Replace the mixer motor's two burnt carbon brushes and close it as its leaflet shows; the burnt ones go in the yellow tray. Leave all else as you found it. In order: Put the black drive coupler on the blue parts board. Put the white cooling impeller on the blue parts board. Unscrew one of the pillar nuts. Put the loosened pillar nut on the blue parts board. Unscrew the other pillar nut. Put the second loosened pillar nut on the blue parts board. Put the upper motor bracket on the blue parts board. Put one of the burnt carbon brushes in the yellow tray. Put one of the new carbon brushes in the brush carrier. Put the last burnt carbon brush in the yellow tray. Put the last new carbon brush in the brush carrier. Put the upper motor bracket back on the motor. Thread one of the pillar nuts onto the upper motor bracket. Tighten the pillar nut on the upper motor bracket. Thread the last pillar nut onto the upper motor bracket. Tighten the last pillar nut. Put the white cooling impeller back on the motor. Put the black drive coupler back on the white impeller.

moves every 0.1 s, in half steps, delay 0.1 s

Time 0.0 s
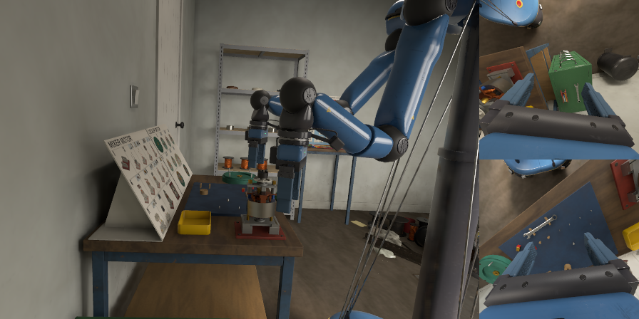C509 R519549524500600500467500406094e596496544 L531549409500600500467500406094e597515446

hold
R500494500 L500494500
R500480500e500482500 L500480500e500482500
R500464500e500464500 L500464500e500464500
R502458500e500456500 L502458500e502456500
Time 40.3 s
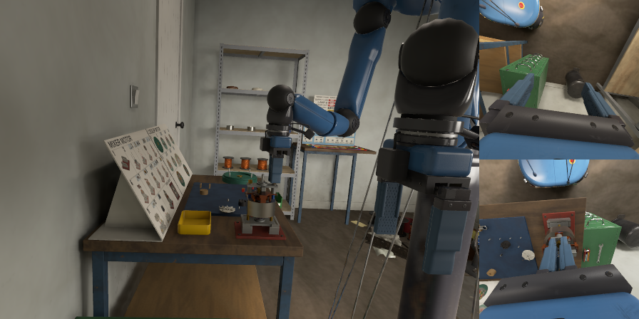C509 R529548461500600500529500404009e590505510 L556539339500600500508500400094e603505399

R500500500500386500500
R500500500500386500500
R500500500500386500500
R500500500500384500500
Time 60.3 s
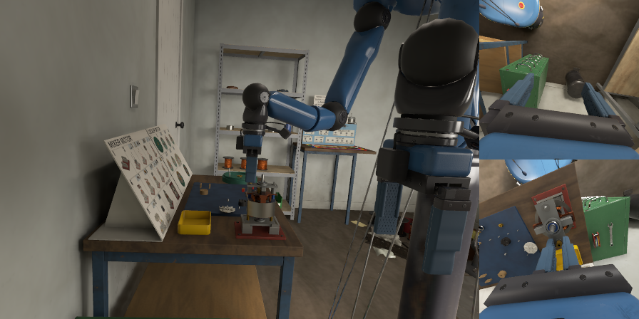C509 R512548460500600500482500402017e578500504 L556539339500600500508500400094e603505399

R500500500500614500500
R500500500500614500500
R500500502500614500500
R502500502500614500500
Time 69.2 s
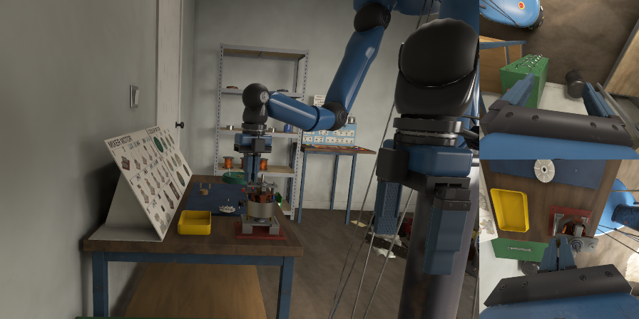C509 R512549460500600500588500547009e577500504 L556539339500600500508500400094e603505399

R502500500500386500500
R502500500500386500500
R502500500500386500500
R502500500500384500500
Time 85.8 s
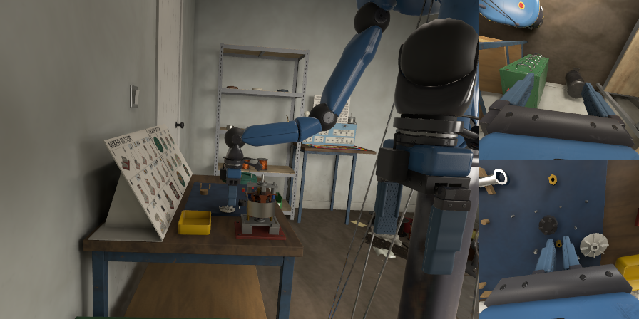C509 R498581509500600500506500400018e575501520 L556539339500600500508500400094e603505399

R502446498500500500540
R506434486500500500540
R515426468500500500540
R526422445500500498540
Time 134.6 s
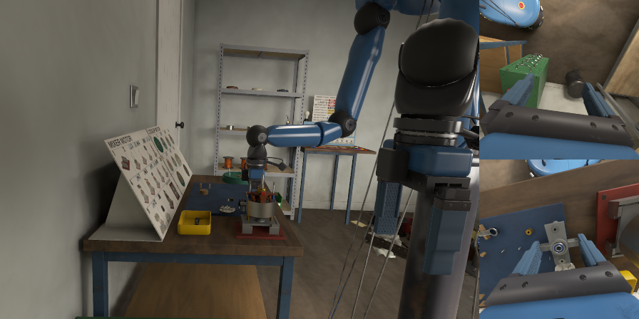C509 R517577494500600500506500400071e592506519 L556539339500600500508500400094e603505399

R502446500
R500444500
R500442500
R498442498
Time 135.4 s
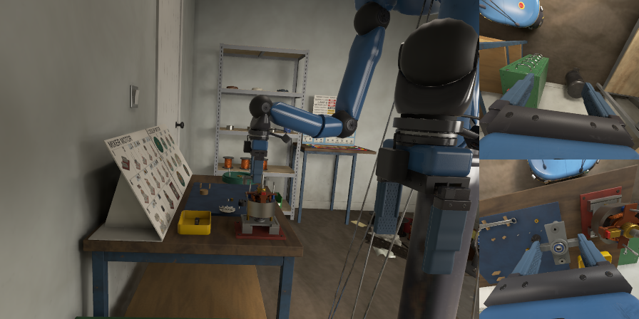C509 R517553491499600500506500400071e592506519 L556539339500600500508500400094e603505399

R507446418
R507452416
R507470420
R507488424
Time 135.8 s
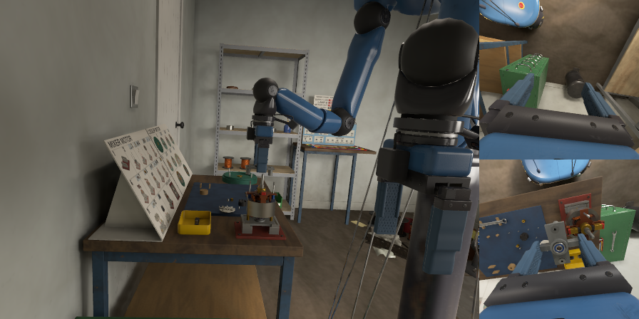C509 R519542474499600500506500400071e586504512 L556539339500600500508500400094e603505399

R506498442
R503502462
R501508482
R500514496
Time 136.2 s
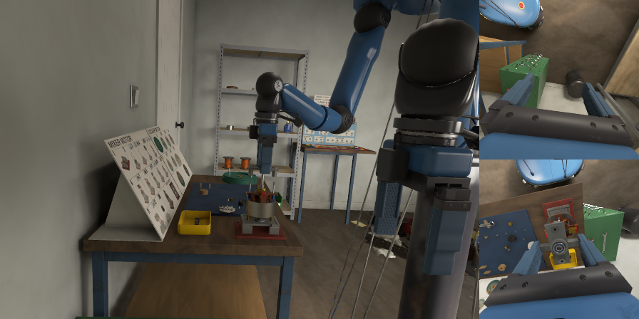C509 R520541461500600500506500400071e583502506 L556539339500600500508500400094e603505399

R502512500
hold
R500502500
R500500500
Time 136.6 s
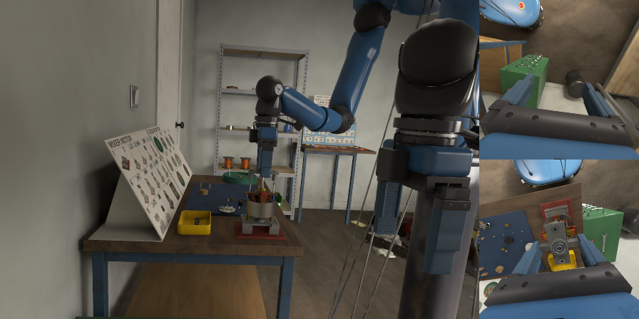C509 R520543460500600500506500400071e583502506 L556539339500600500508500400094e603505399

hold
hold
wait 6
R502502502
R502506502
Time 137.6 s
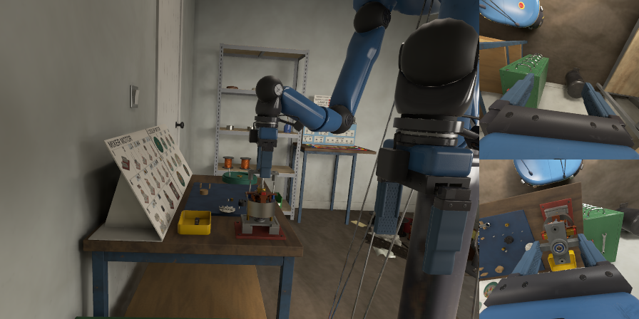C509 R520543460500600500506500400071e583502506 L556539339500600500508500400094e603505399

R500508500
R500510500
R500508500
R500504500
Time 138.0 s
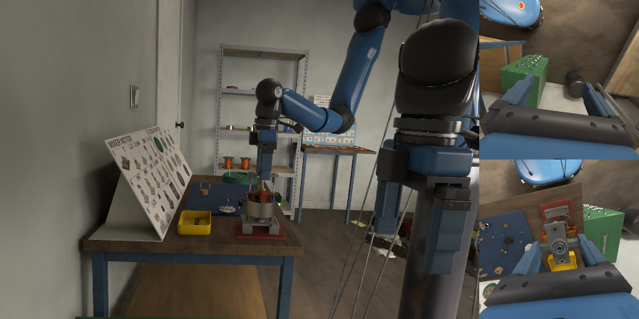C509 R520545460500600500506500400071e584502507 L556539339500600500508500400094e603505399

hold
hold
R500504500
R500508500
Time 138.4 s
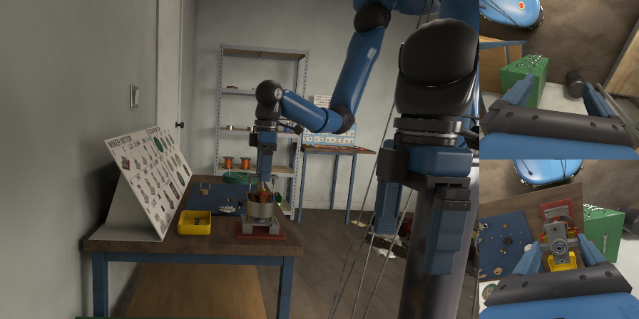C509 R520546460500600500506500400071e584502507 L556539339500600500508500400094e603505399

R502512500
R502514500
R500514500
R500512500
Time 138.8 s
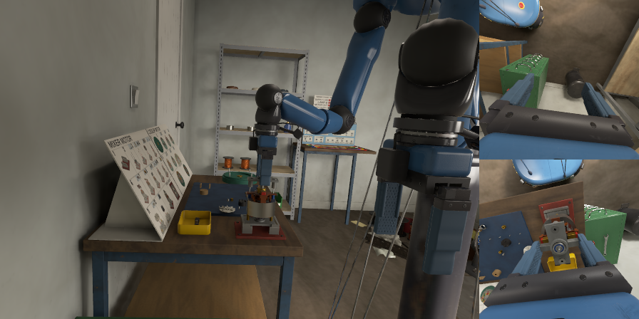C509 R520549460500600500506500400071e584503507 L556539339500600500508500400094e603505399

R500512500
R500512500
R500512500
R500510500
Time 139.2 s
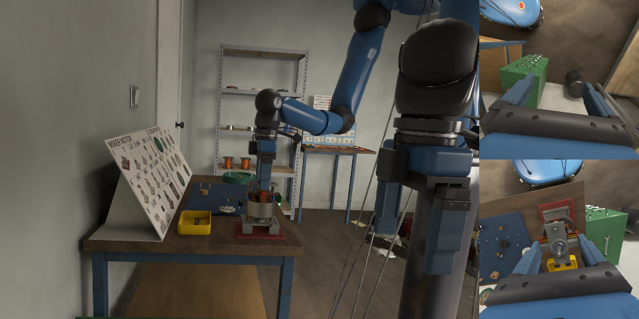C509 R520552460500600500506500400071e584503507 L556539339500600500508500400094e603505399

hold
hold
R500502502500500500515
hold
hold
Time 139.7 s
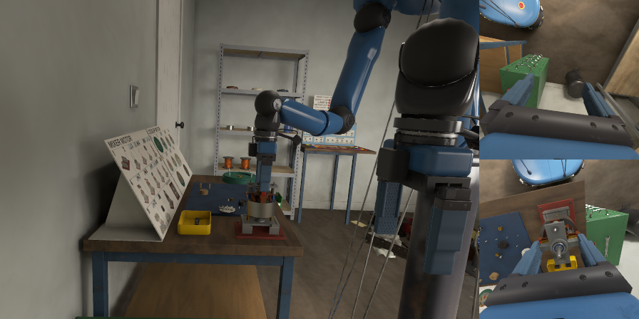C509 R520553460500600500506500400071e584503507 L556539339500600500508500400094e603505399

R500500500
hold
R500488500
R500472500
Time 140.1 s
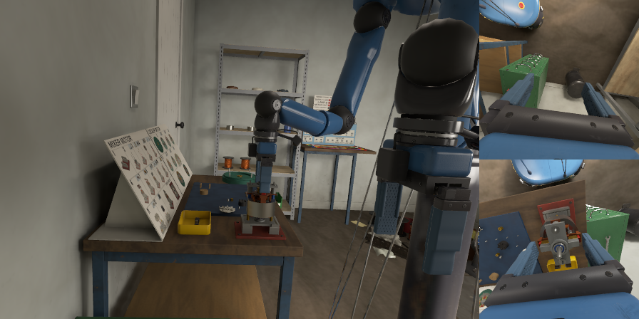C509 R520553460500600500506500400086e584503507 L556539339500600500508500400094e603505399

R500450500
R500434502500500500460
R494446514500500500460
R487470532500500498460
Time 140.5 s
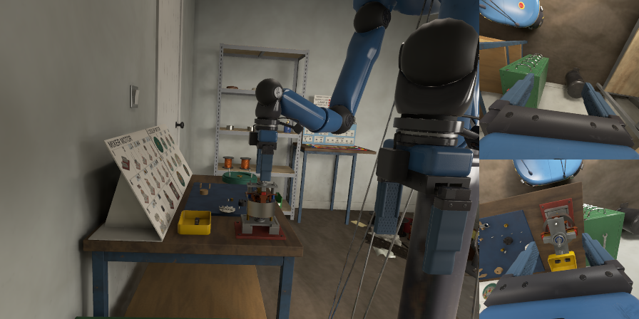C509 R520543460500600500506500400086e583502507 L556539339500600500508500400094e603505399

R476496557500500498460
R465518579500500500460
R461542593502500500471
R457562601
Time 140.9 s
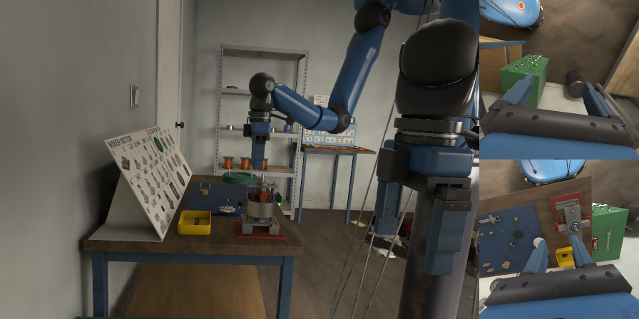C509 R515541472500600499506499400040e582503510 L556539339500600500508500400094e603505399

R457576601
R457586601
R459590597
R463590585500500502500
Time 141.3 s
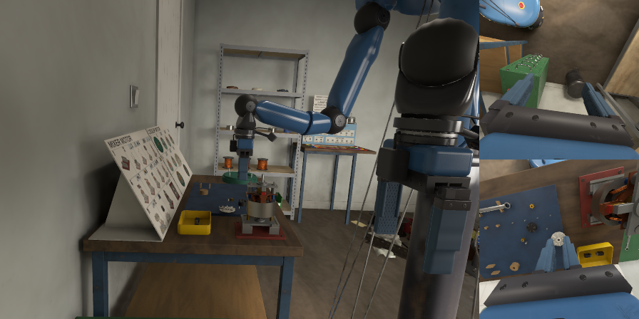C509 R505557494501600500506500400018e581503517 L556539339500600500508500400094e603505399

R472582563
R483570541
R491550520
R498532506
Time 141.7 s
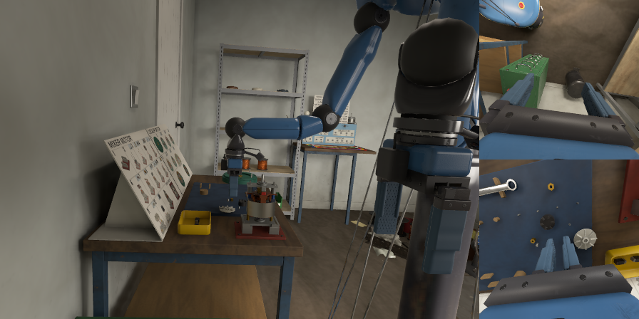C509 R499575509501600500507499400018e576502520 L556539339500600500508500400094e603505399

R500516500
R500508498
hold
hold
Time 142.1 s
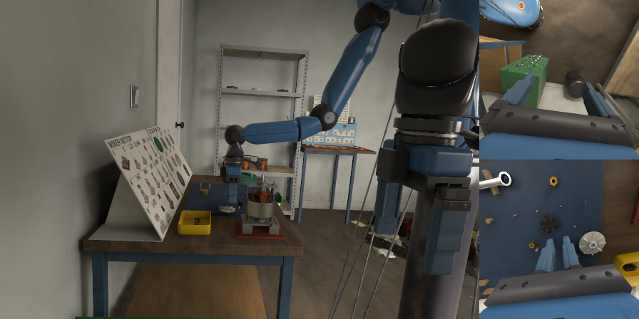C509 R498580509500600500506500400018e575501520 L556539339500600500508500400094e603505399

hold
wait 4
R500494502
R500488502
R500486500
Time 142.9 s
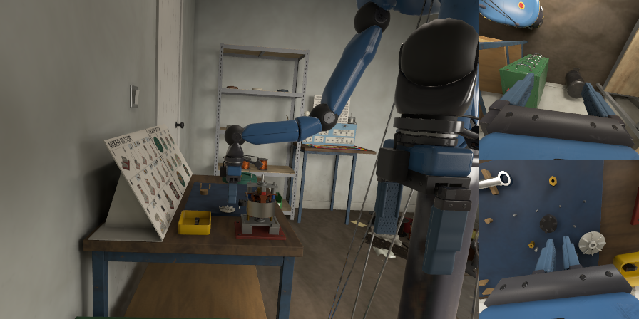C509 R498580509500600500506500400018e575501520 L556539339500600500508500400094e603505399

R500484504500498500500
R501486526500488500500
R500492552500480500500
R502500562500476500500
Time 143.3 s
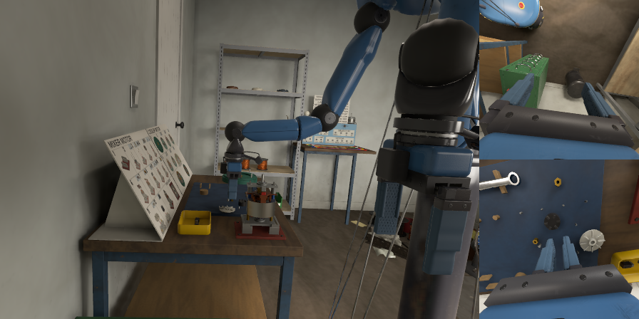C509 R498576512500600500510500401018e576502521 L556539339500600500508500400094e603505399

R502506560500476500500
R501514536500484500500
R500518512
R500514500
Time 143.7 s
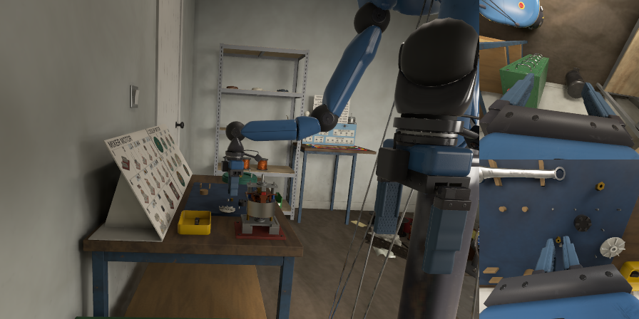C509 R499578523500600499526499403018e577502525 L556539339500600500508500400094e603505399

R500506498
R500502500
hold
R500500500
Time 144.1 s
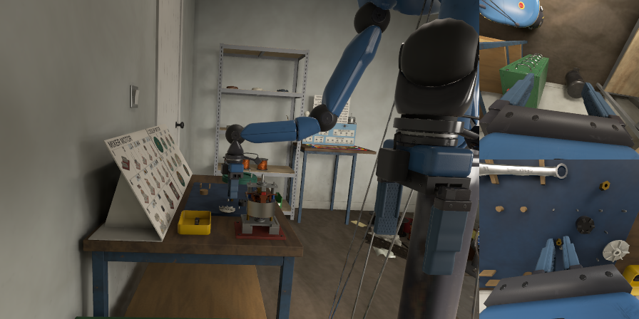C509 R499580523500600500526500404018e576502525 L556539339500600500508500400094e603505399

hold
hold
hold
hold
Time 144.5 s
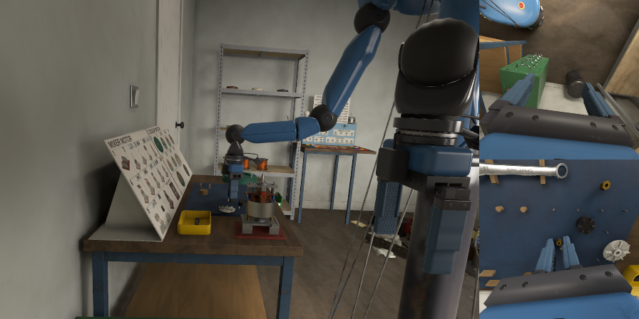C509 R499580523500600500526500403018e576502525 L556539339500600500508500400094e603505399

hold
R500510500
R500518500
R500514500
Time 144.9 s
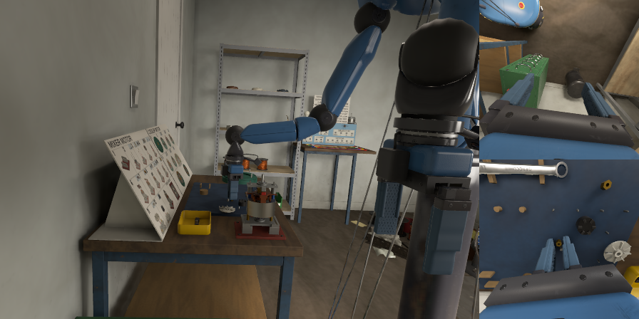C509 R499582523500600500526500403018e576502525 L556539339500600500508500400094e603505399

hold
hold
R502500500500500500482
hold
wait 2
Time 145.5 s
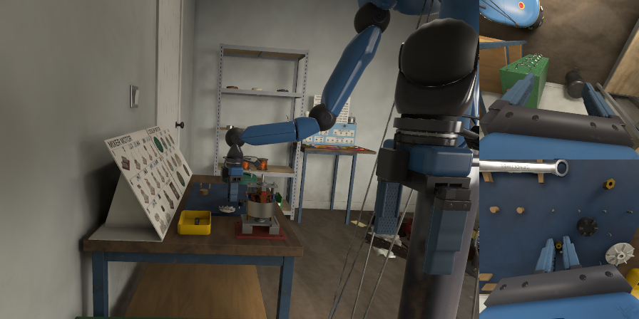C509 R499583523500600500526500403018e575501525 L556539339500600500508500400094e603505399

hold
hold
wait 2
R500488500
R500478500
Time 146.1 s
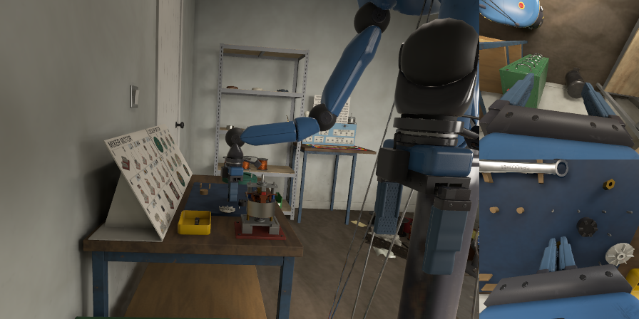C509 R499583523500600500526500403009e575501525 L556539339500600500508500400094e603505399

R498470500
R500466498500496500500
R503462484500478500500
R507462468500454500500
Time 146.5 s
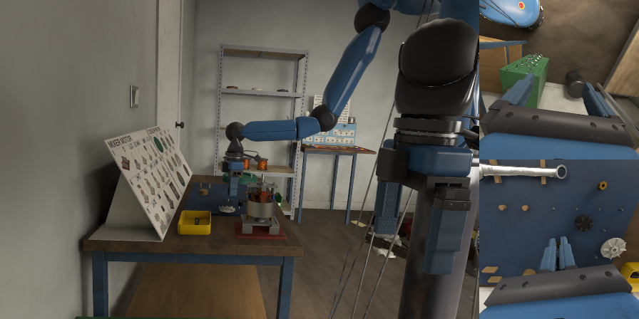C509 R498577523500600500527500404009e577502525 L556539339500600500508500400094e603505399

R512460450500428500500
R514460434500408500500
R514460428500398500500
R514460428500396498500
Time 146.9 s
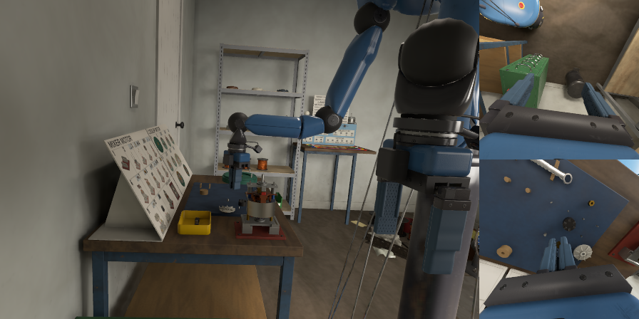C509 R501568513499600500571500430009e580503522 L556539339500600500508500400094e603505399

R514460428500398498500
R512460428500398500500
R514462428500396500500
R514464428500396498500
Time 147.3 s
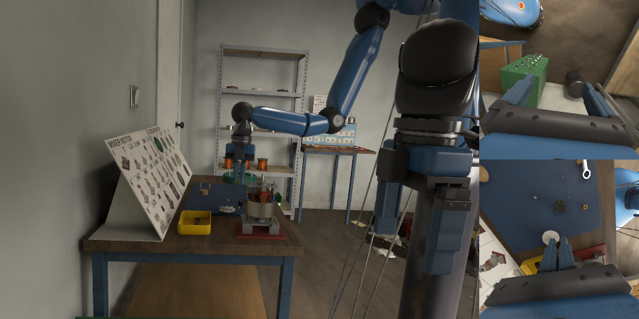C509 R504559497500600500600500501009e581503518 L556539339500600500508500400094e603505399

R514466428498398498500
R514466428498398500500
R514468428500396500500
R514474430500396500500
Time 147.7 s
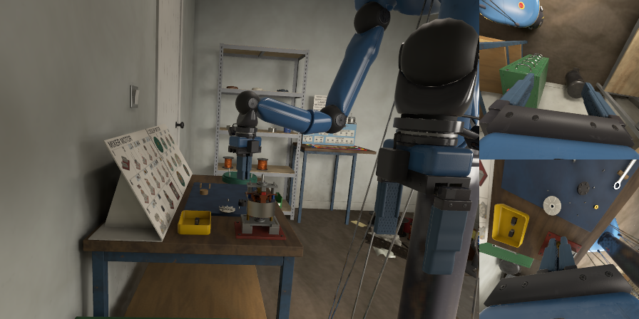C509 R507551481500600500569500572009e580502513 L556539339500600500508500400094e603505399

R514478430498398500500
R512480432498402498500
R512484444500418498500
R507488458500440500500
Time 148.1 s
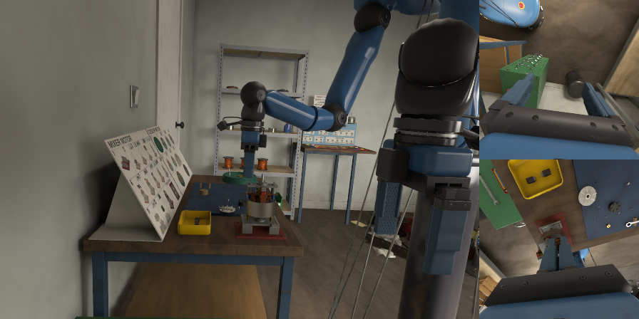C509 R510546465500600500499500600009e578500506 L556539339500600500508500400094e603505399

R505494478500468500500
hold
R500500502498500500500
R500500502
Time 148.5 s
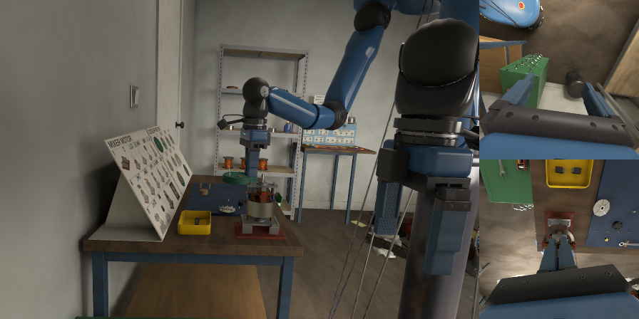C509 R512545459500600501470499596009e577499503 L556539339500600500508500400094e603505399

hold
hold
hold
hold
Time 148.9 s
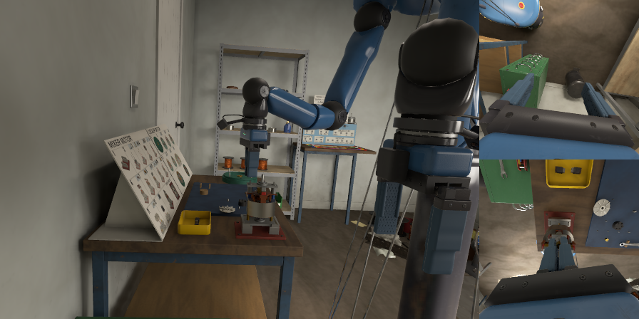C509 R512545460500600500471500596009e577499504 L556539339500600500508500400094e603505399

hold
hold
R500502500
R500506500
R500508500
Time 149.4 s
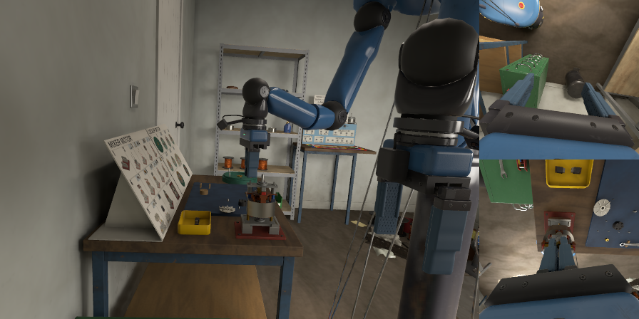C509 R512545460500600500471500596009e577499504 L556539339500600500508500400094e603505399

R500512500
R500514500
R502514500
R502510500500508502500
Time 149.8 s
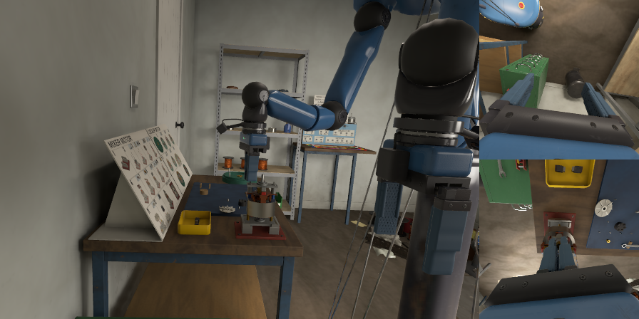C509 R511548460500600500471500596009e577499504 L556539339500600500508500400094e603505399

R500504500500550502500
R500504500500594500500
R500504500500614500500
R500502500500618500500
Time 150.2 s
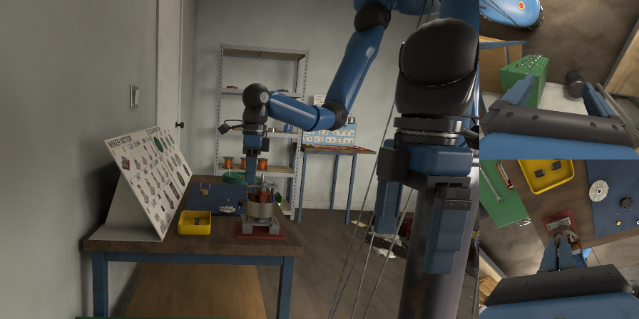C509 R511549460500600500518500598009e577500504 L556539339500600500508500400094e603505399

R500502500500618500500
R500502500500618500500
R500502500500618500500
R500502500500618500500
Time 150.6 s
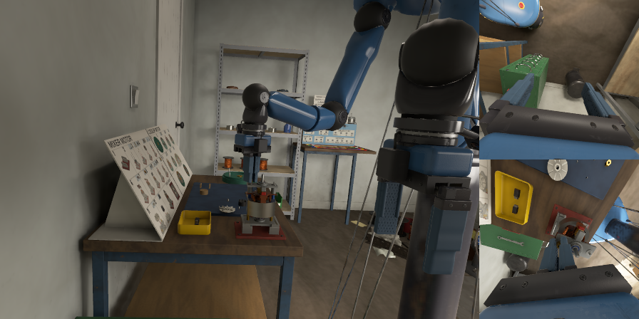C509 R512549460500600500588500548009e577500504 L556539339500600500508500400094e603505399

R500502500500618500500
R500502500500620500500
R500502500500620500500
R500502500500618500500
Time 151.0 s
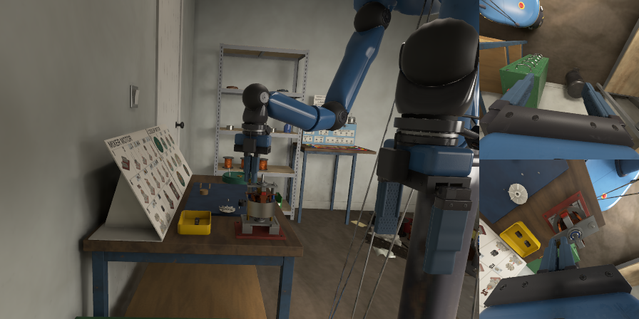C509 R512549460500600500592500461009e577500504 L556539339500600500508500400094e603505399

R500502500500618500500
R500502500500618500500
R500502500500618500500
R500502500500618500500
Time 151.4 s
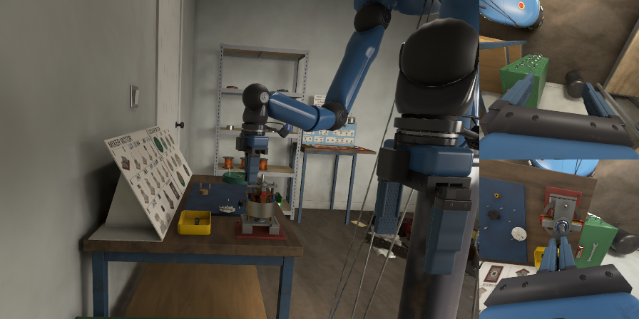C509 R512549460500600500528500404009e577500504 L556539339500600500508500400094e603505399

R500502500500620500500
R500502500500620500500
R500502500500618500500
R500502500500618500500
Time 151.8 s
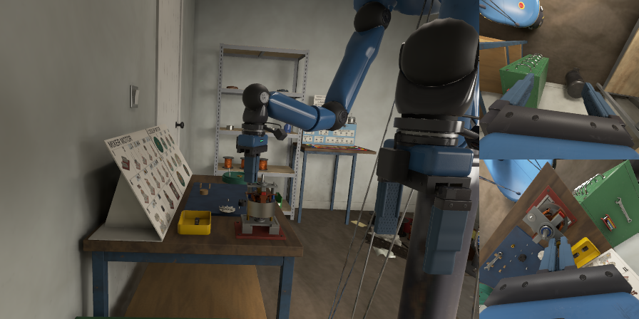C509 R512549460500600500442500418009e577500504 L556539339500600500508500400094e603505399

R500502500500620500500
R500502500500620500500
R500500500500618500500
R500500500500618500500
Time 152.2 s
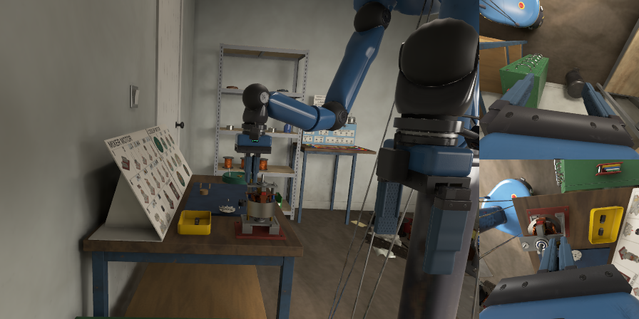C509 R512549460500600500400500494009e577500504 L556539339500600500508500400094e603505399

R500500500500618500500
R500500500500608500500
R500498500500568500500
hold
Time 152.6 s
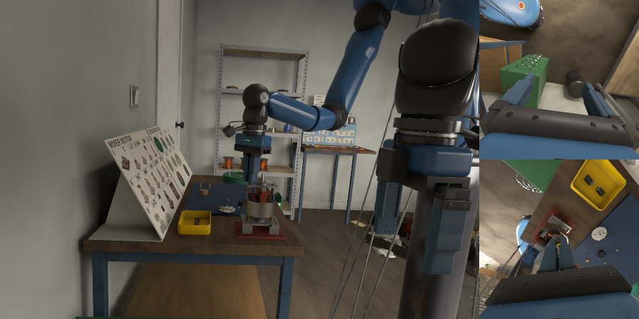C509 R512549460500600500428500569009e577500504 L556539339500600500508500400094e603505399

hold
R500498500500500500500
R500498500500500500510
R500498500500500500508
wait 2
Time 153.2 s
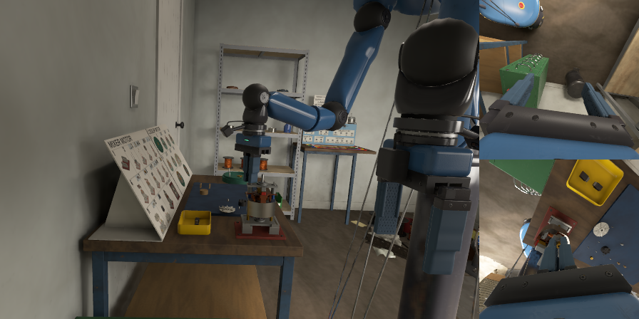C509 R512549460500600500431500572011e578500504 L556539339500600500508500400094e603505399

R502500500500492500500
R502500500500452500500
R500500500500408500500
R500500502500390500500
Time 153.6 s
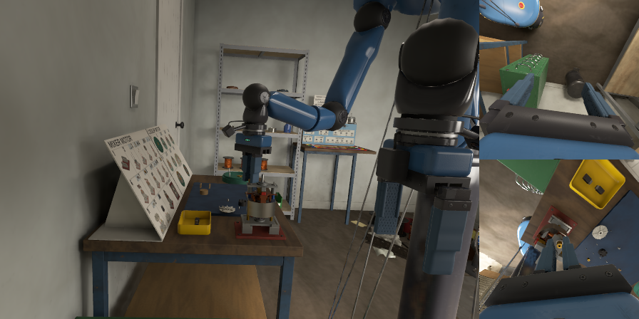C509 R512549459500600500420500560017e578500504 L556539339500600500508500400094e603505399

R500500502500386500500
R502500500500386500500
R502500500500386500500
R500500500500386500500
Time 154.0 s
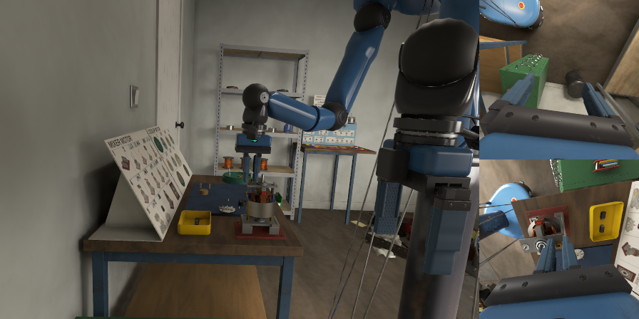C509 R512549460500600500402500479017e578500504 L556539339500600500508500400094e603505399

R500500500500386500500
R500498500500384500500
R500498502500384500500
R500500502500386500500
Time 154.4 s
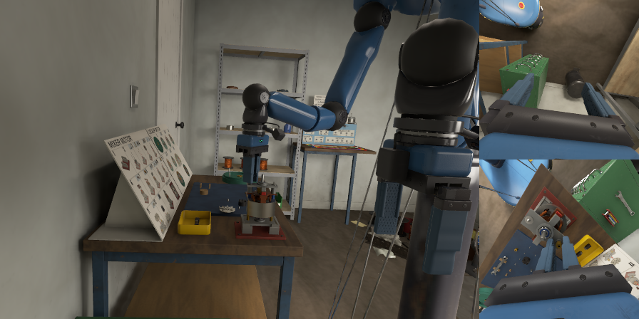C509 R512549460500600500453500412017e578500504 L556539339500600500508500400094e603505399

R502500500500386500500
R502500500500386500500
R500500500500386500500
R500500500500386500500
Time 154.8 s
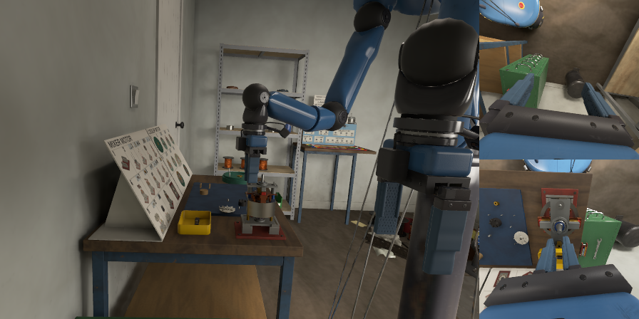C509 R512549460500600500538500407017e578500504 L556539339500600500508500400094e603505399

R500498500500386500500
R500498500500386500500
R500500500500386502500
R500500500500386502500
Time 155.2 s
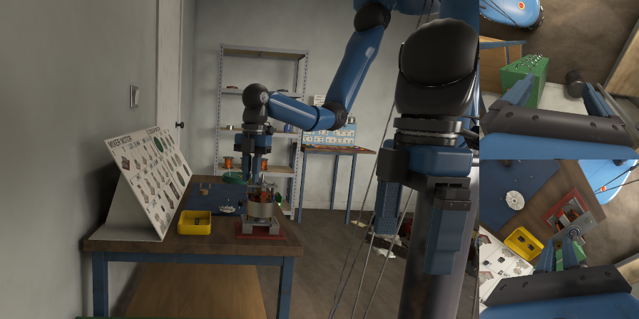C509 R512549460501600500595499469017e577500504 L556539339500600500508500400094e603505399

R500500500500386500500
R500498500500384500500
R500500502500384500500
R500500502500386500500
